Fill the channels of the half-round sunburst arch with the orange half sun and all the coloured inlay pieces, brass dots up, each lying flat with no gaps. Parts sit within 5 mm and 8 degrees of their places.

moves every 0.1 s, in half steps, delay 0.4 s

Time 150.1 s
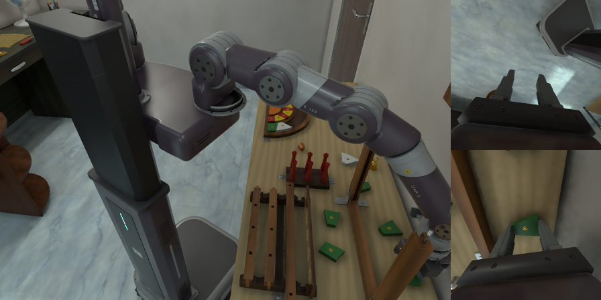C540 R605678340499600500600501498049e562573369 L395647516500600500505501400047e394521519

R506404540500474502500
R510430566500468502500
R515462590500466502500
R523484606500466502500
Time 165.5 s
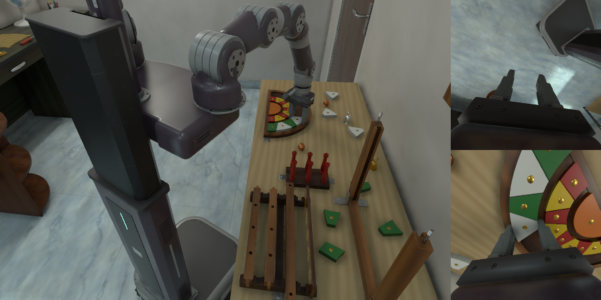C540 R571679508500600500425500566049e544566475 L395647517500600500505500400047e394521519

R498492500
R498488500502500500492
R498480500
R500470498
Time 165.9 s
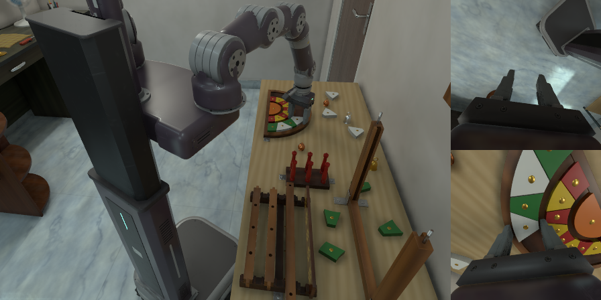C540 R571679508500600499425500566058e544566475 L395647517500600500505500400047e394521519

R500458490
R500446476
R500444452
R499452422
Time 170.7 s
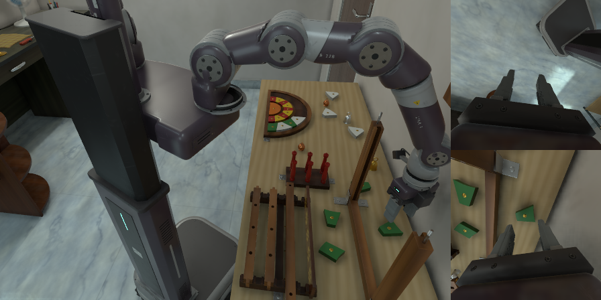C540 R610665374499600500597501525050e570553388 L395647517500600500505500400047e394521519

R498550500
R498546500500500498500
R498538500
R498526500
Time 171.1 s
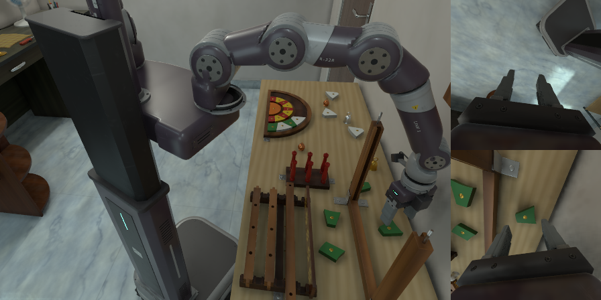C540 R610669374499600500597501525063e570556388 L395647517500600500505500400047e394521519

R498516500
hold
R500500500
hold
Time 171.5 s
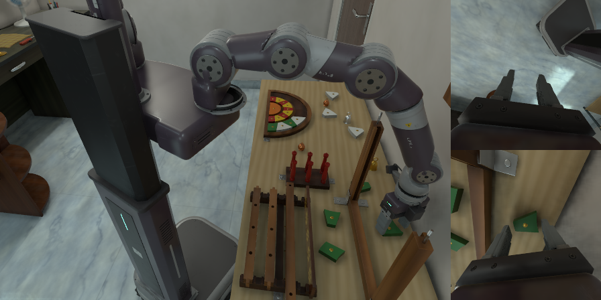C540 R610680374499600500597501525063e571567387 L395647517500600500505500400047e394521519

hold
R498498502500500500482
hold
R498498500
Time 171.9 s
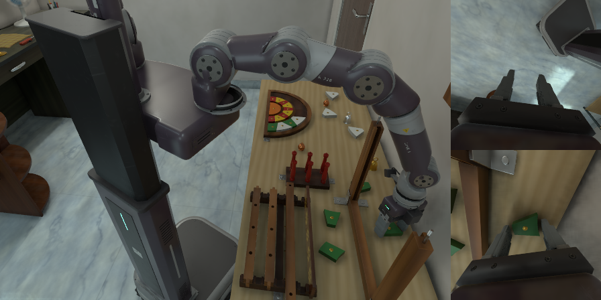C540 R610681374500600500597500525063e571568387 L395647517500600500505500400047e394521519

hold
R498496500
R498484500500500500494
R498468500
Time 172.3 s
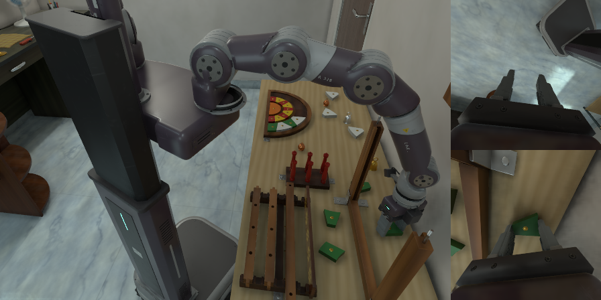C540 R610681374499600500597500525049e571568388 L395647517500600500505500400047e394521519

R498446496
R492434486
R476440462
R456452444
R432456460
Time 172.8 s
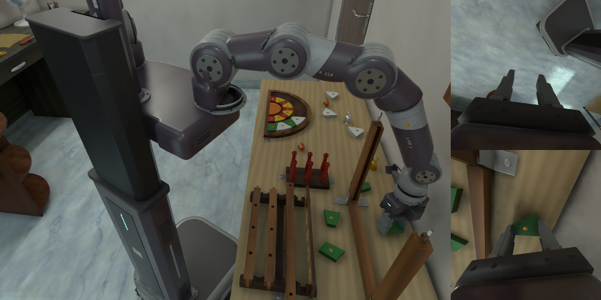C540 R610677374500600500597500525049e571565387 L395647517500600500505500400047e394521519

R414452487500498500500
R408446507500488502500
R408444519500476502500
R410448527500464502500
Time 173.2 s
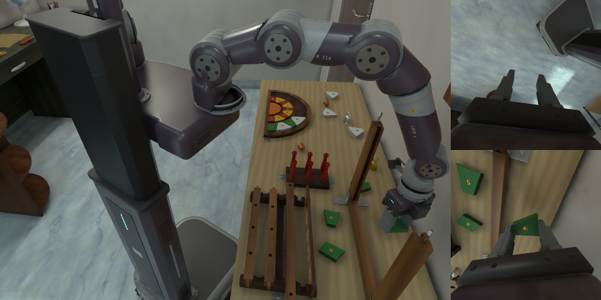C540 R603665365500600500597500525049e567552383 L395647517500600500505500400047e394521519

R414452537500456502500
R430462560500454502500
R447476584502454502500
R467488600502454502500
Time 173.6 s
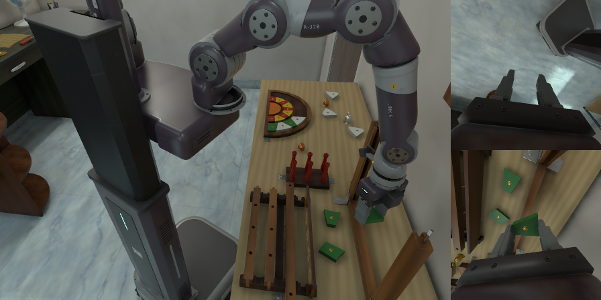C540 R584653368501600500593499537049e559534380 L395647517500600500505500400047e394521519

R481496606500454502500
R487502608500452502500
R489502610502452500500
R489500610502454500500
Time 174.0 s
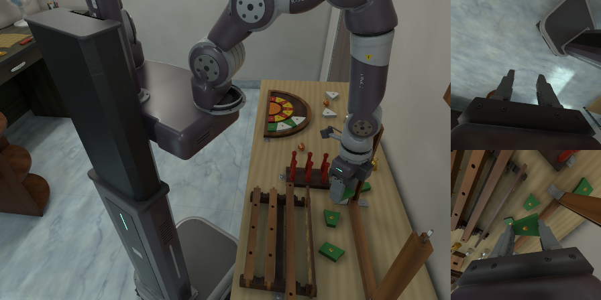C540 R569646385500600500572500569049e554521391 L395647517500600501505501400047e394521519

R487500608502454500500
R489500608500454500500
R489500608500454502500
R491500610500452502500
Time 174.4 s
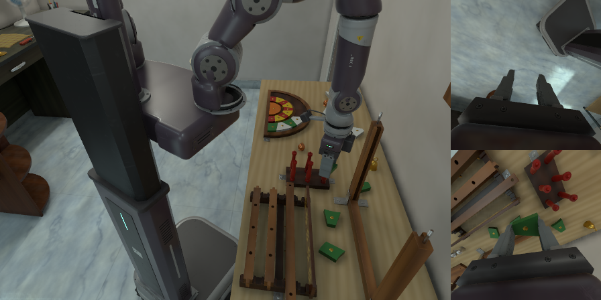C540 R567647405500600500548500588049e556520404 L395647517500600500505500400047e394521519

R491498610502452500500
R487500608502454500500
R487500608502454500500
R489500610502454500500
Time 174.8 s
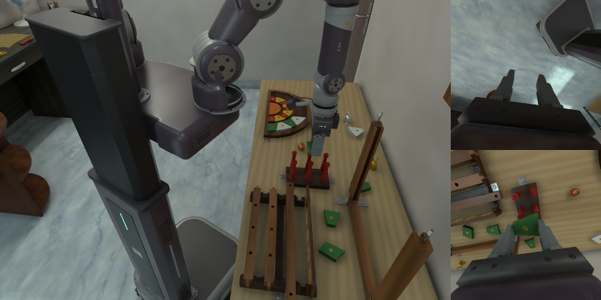C540 R564647428499600500515501599049e555520423 L395647517500600500505500400047e394521519

R491502610502454500500
R497508608502452500500
R503514606502452500500
R513520604502454500500
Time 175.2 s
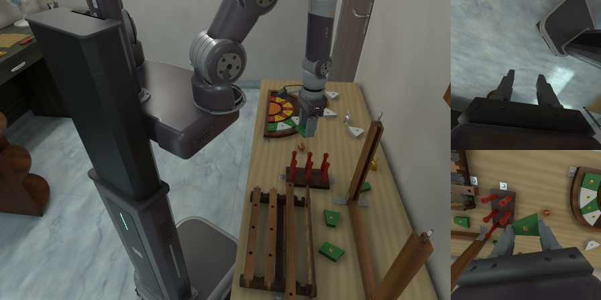C540 R562647451499600499481500598049e550522441 L395647517500600500505500400047e394521519

R521526602502454500500
R525532598502454500500
R529534598502454500500
R529534596502452500500
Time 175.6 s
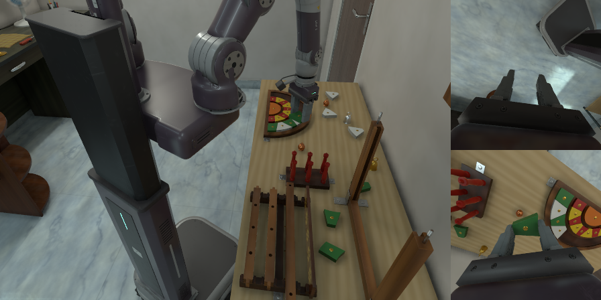C540 R562650474499600499448501585049e544526456 L395647517500600500505500400047e394521519

R529534594502454498500
R527536588504462498500
R523538576504472498500
R518542558502484498500
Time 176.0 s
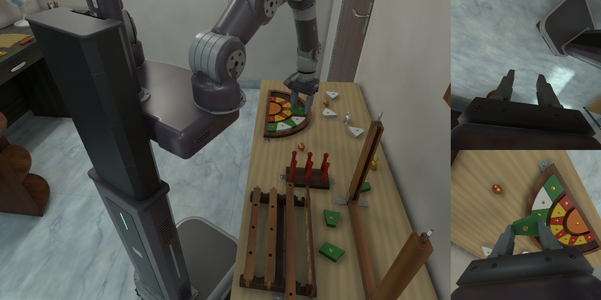C540 R568657495498600498422500563049e544539467 L395647517500600500505500400047e394521519

R512542538
R506536518
R500528506e500528502
R498516500502500500500e500512502
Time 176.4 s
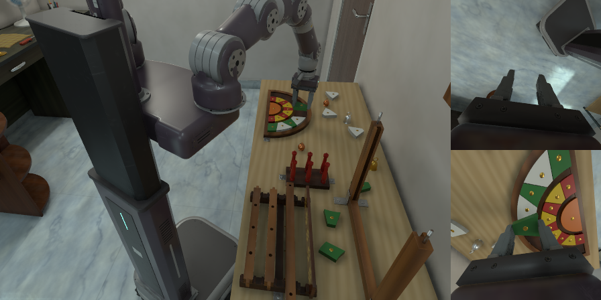C540 R574665513499600499409500542049e544556474 L395647517500600500505500400047e394521519

Re502504502 Le502500504
hold
hold
hold
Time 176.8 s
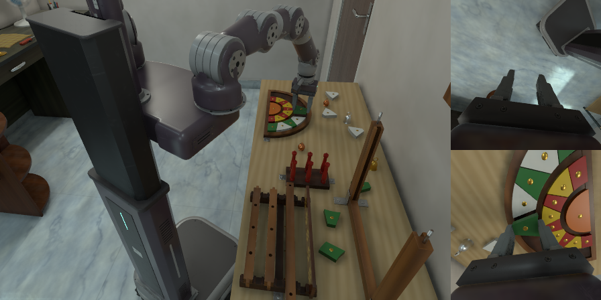C540 R575673516499600499409500541049e544569476 L395647517500600500505500400047e394521518

hold
hold
R502498496
hold
hold
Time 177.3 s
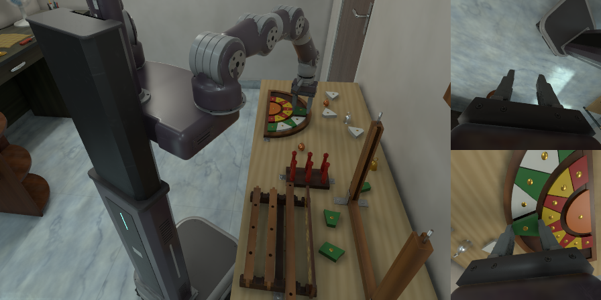C540 R575673516499600499409500541049e544568476 L395647517500600500505500400047e394521519

hold
R500508498
R500518498502498500500
R500518498
R500514498
R500510496500502500500
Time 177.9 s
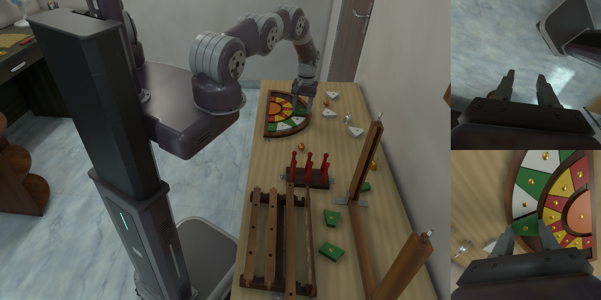C540 R575673516499600499409500541049e544569476 L395647517500600500505500400047e394521519

R498508494
R498506494500502500500
R498504496
hold
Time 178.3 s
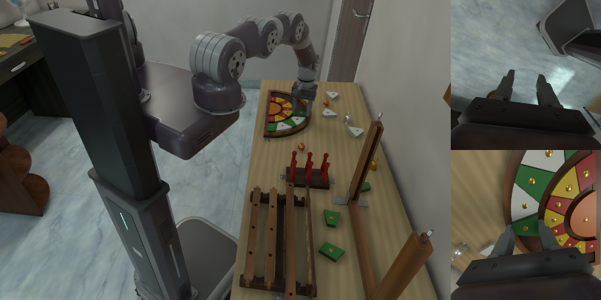C540 R575677516499600500408499540049e544573476 L395647517500600500505500400047e394521519

hold
R500498498500500500510
hold
hold
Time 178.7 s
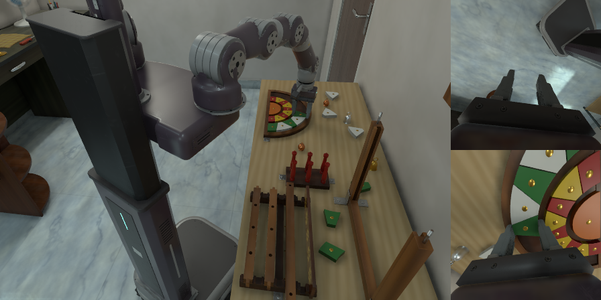C540 R575678516499600500409499541049e544574476 L395647517500600500505500400047e394521519

R496496498
R496494498
R496490498500500500492
R496486498
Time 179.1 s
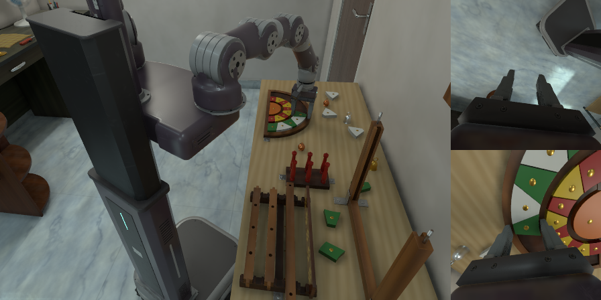C540 R576678516500600500409500541059e544574476 L395647517500600500505500400047e394521519

R498476498
R500464498
R500450498
R500434496
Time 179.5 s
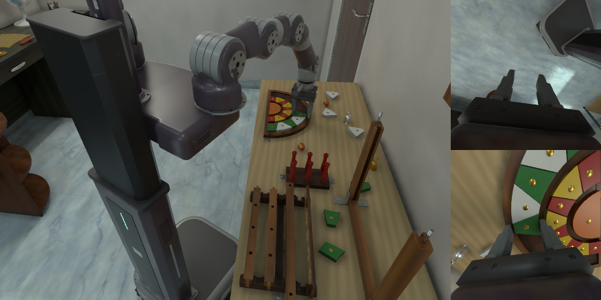C540 R575678516500600500409500541051e544572476 L395647517500600500505500400047e394521519

R500416494500502502500
R500408484500504502500
R498418456500506500500
R497436426498506500500
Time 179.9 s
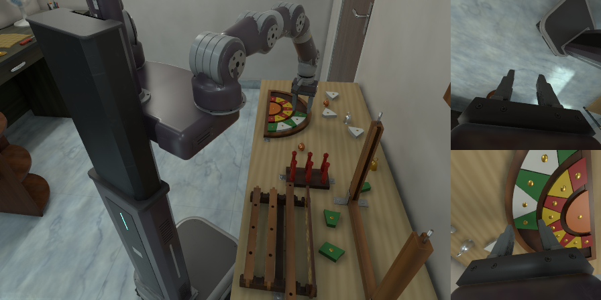C540 R575668516500600500409500541051e544561476 L395647517500600500505500400047e394521519

R495464402498506502500
R495488390498508502500
R495498386498508500500
R495500388500508500500
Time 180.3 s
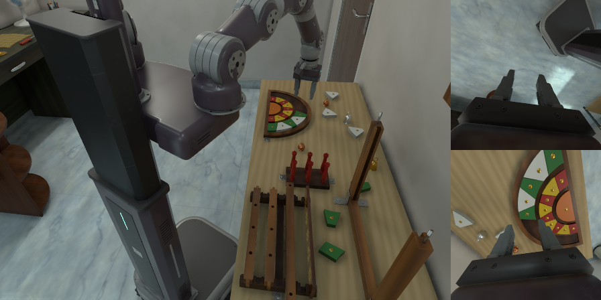C540 R575651510500600501410500544051e544541471 L395647517500600500505500400047e394521519

R493500388500508502500
R493500386498508502500
R493500386498508500500
R495500388498508500500
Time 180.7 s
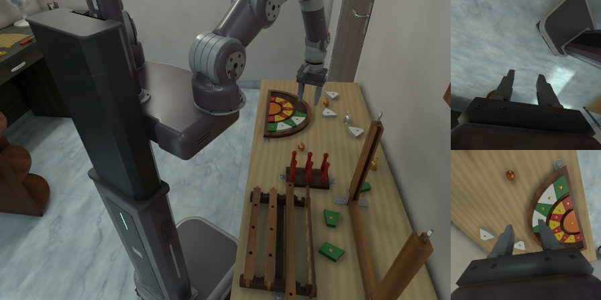C540 R574648487500600500413500549051e547530460 L395647517500600500505500400047e394521519

R495500386498508500500
R493500386498508500500
R493500386498506500500
R493500386498508500500
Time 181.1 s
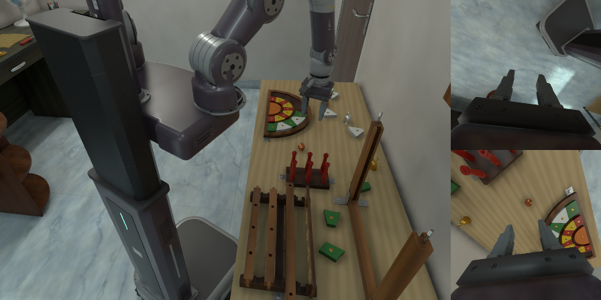C540 R572648463499600501416499554051e552525447 L395647517500600500505500400047e394521519

R493500386498508500500
R495500386500508500500
R493500386500508500500
R493500386500508500500
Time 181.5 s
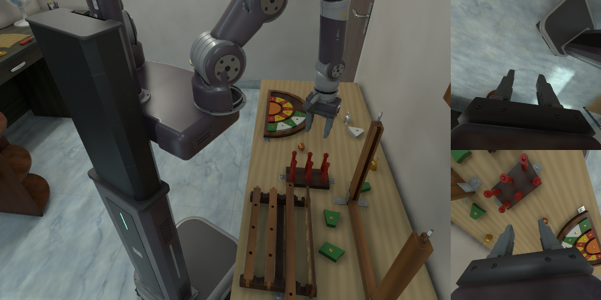C540 R571648442499600501419499558051e555522436 L395647517500600500505500400047e394521519

R491500386500508500500
R491502386500508500500
R491502386498508500500
R491500386498508500500
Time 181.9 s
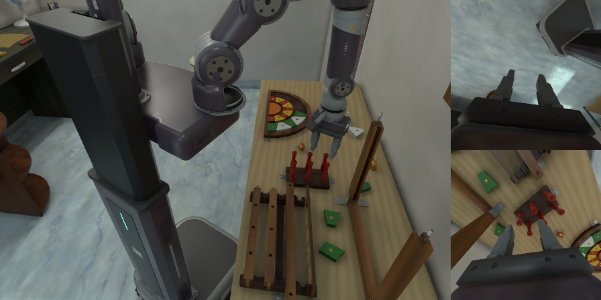C540 R569648418499600501422499563051e558521417 L395647517500600500505500400047e394521519

R491500386498508500500
R493502386498506500500
R493508388498506500500
R493522396498508500500
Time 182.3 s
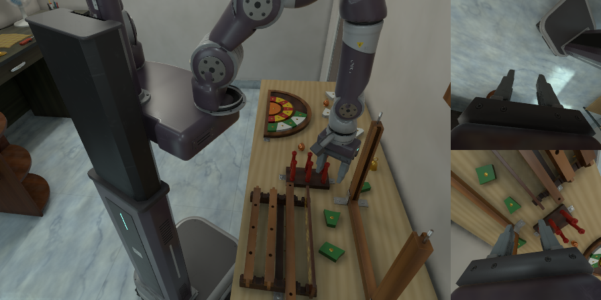C540 R568648394499600501426499568051e556522397 L395647517500600500505500400047e394521519

R495550420498508500500
R496572450498506500500
R498568476498504500500
R500550492
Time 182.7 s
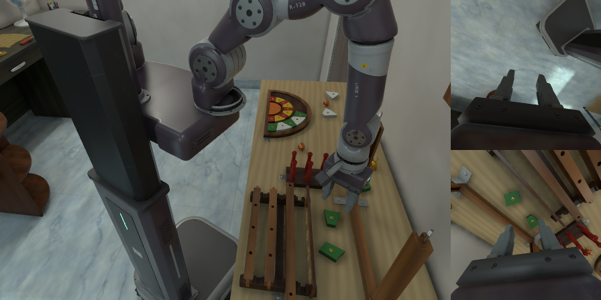C540 R566648371500600501430499571051e551524379 L395647517500600500505500400047e394521519

R500526500
hold
hold
R498500500
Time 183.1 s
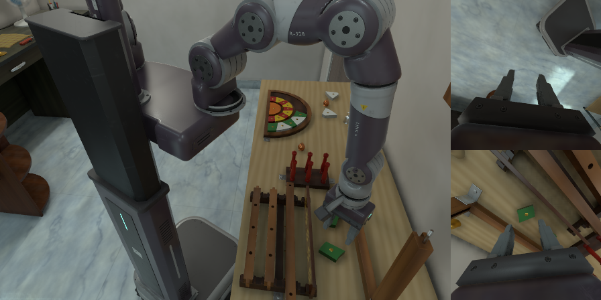C540 R565662358499600501433499575051e553538368 L395647516500600500505500400047e394521519

R498502500500500500512
R498516502
R500534504
R500546506
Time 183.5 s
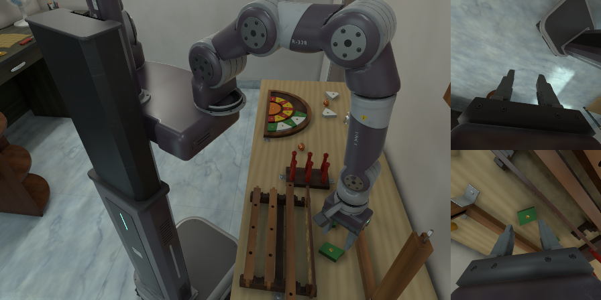C540 R565665358500600501433499575051e553539368 L395647517500600500505500400047e394521519

R500552504
R498546502
R498536502
R500526502
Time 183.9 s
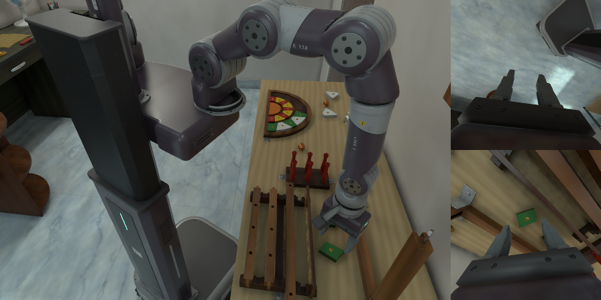C540 R565670359499600501433499575063e555546367 L395647517500600500505500400047e394521519

R500518502
R500508500
hold
hold
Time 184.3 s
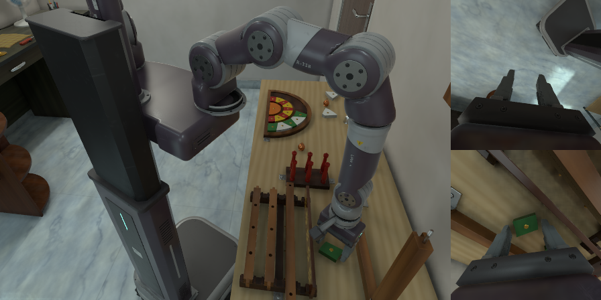C540 R565679359499600501433499575063e556553367 L395647516500600500505500400047e394521519

hold
hold
R498498502
R498498504
hold
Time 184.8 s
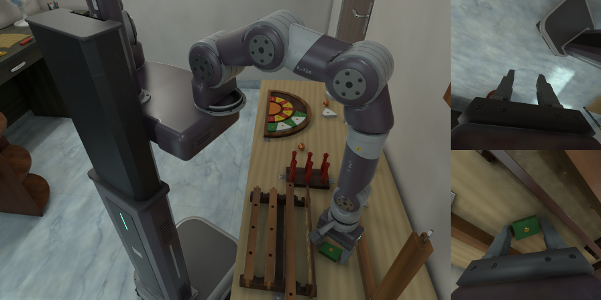C540 R565681359500600501433499575063e556555366 L395647516500600500505500400047e394521519

hold
hold
R500500500500502500482
hold
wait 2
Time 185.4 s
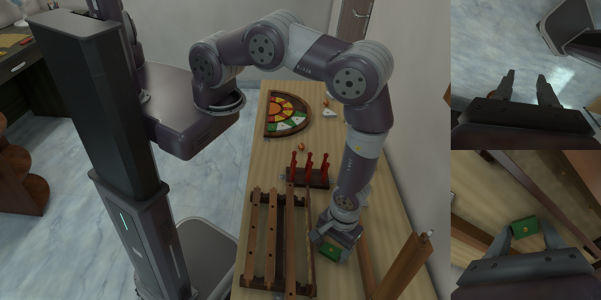C540 R565681360500600501433499575063e556555367 L395647517500600500505500400047e394521519

R498490500
R498476500500500500495
R500458502
R500438502
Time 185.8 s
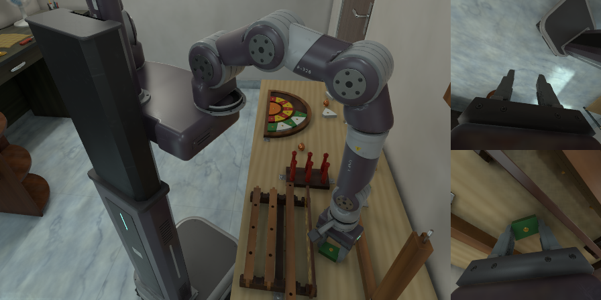C540 R565681360500600501434499575049e556555367 L395647517500600500505500400047e394521519

R498420502500502500500
R498404502500506500500
R494402514500516502500
R488410536500528502500
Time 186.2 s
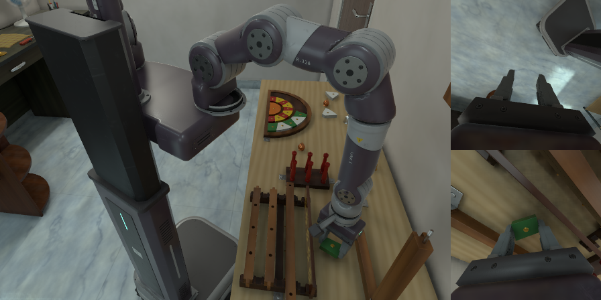C540 R565675360500600501434499575049e556550367 L395647516500600501505501400047e394521519

R482432562502536500500
R475464586502538500500
R471488600502538502500
R469498602500538502500e524488562 Le500500498
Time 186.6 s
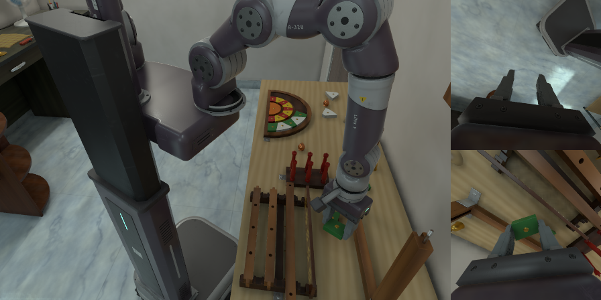C540 R564653363500600500444500583049e550528374 L395647516500600501505501400047e394521519

R469500602500540502500e520494570
R473498600502540500500e509496580 Le500500502
R471498604502538500500e507498586
R467498604502538500500e509500592
